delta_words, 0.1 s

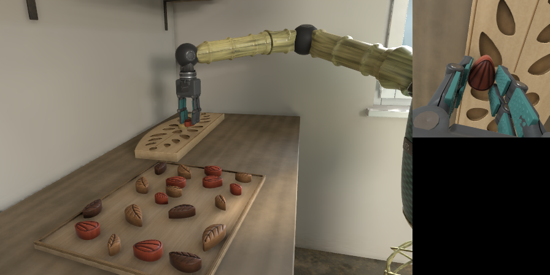R -69 270 1158, 0 100 -1, -92 1 39, 36. Base. Camera 362, -1 29 96, 100 2 0

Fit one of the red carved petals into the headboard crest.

R left 6 down 1 away 64 ccw 2 close 10 B500500500
